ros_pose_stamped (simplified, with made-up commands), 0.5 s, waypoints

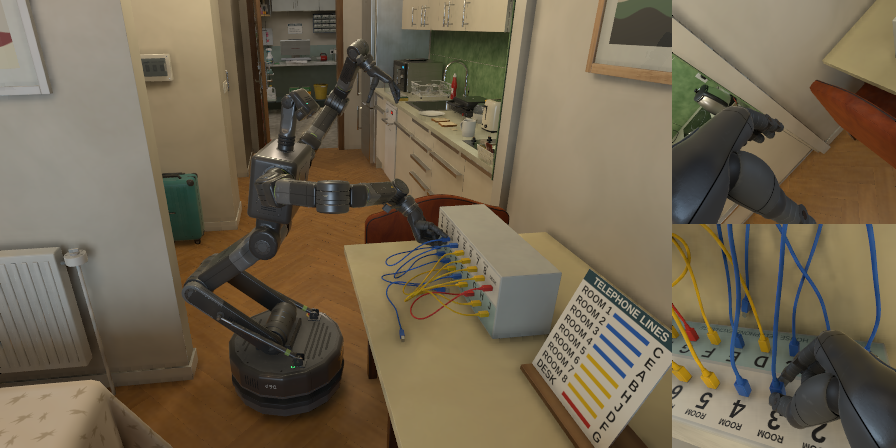R 638 -289 925, 89 -45 -6, -6 2 -100, 0, tips 16 37 124, 16 57 125, 7 45 63, -10 42 56, -22 42 50. L 399 299 1266, 0 0 -100, -100 0 0, 96, tips 15 12 123, 21 -106 124, 4 -106 125, -13 -107 122, -28 -104 102. Base. Camera 511 -1633 1557, -15 90 -40, 99 15 -2
right_pose: {position: {x: 0.6381, y: -0.2890, z: 0.9250}, orientation: {x: -0.385, y: 0.617, z: -0.586, w: 0.357}}
right_gripper: {position: 0.0000}
right_thumb: {thumb_x: 0.0162, thumb_y: 0.0372, thumb_z: 0.1239}
right_index: {index_x: 0.0159, index_y: 0.0574, index_z: 0.1253}
right_middle: {middle_x: 0.0067, middle_y: 0.0451, middle_z: 0.0626}
right_ring: {ring_x: -0.0100, ring_y: 0.0421, ring_z: 0.0559}
right_little: {little_x: -0.0220, little_y: 0.0419, little_z: 0.0505}
left_pose: {position: {x: 0.3993, y: 0.2992, z: 1.2658}, orientation: {x: 0.707, y: -0.707, z: 0.000, w: 0.001}}
left_gripper: {position: 0.0960}
left_thumb: {thumb_x: 0.0150, thumb_y: 0.0120, thumb_z: 0.1231}
left_index: {index_x: 0.0211, index_y: -0.1057, index_z: 0.1242}
left_middle: {middle_x: 0.0040, middle_y: -0.1062, middle_z: 0.1253}
left_ring: {ring_x: -0.0125, ring_y: -0.1069, ring_z: 0.1215}
left_little: {little_x: -0.0281, little_y: -0.1044, little_z: 0.1022}
base: {forward: 0.0000, left: 0.0000, turn_left: 0.000}

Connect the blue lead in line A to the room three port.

right_pose: {position: {x: 0.6493, y: -0.2830, z: 0.9285}, orientation: {x: -0.401, y: 0.624, z: -0.582, w: 0.333}}
right_gripper: {position: 0.0005}
right_thumb: {thumb_x: 0.0207, thumb_y: 0.0747, thumb_z: 0.1037}
right_index: {index_x: 0.0240, index_y: 0.0193, index_z: 0.1013}
right_middle: {middle_x: 0.0067, middle_y: 0.0448, middle_z: 0.0631}
right_ring: {ring_x: -0.0101, ring_y: 0.0427, ring_z: 0.0559}
right_little: {little_x: -0.0216, little_y: 0.0420, little_z: 0.0503}
left_pose: {position: {x: 0.3987, y: 0.2991, z: 1.2660}, orientation: {x: 0.707, y: -0.707, z: 0.000, w: 0.001}}
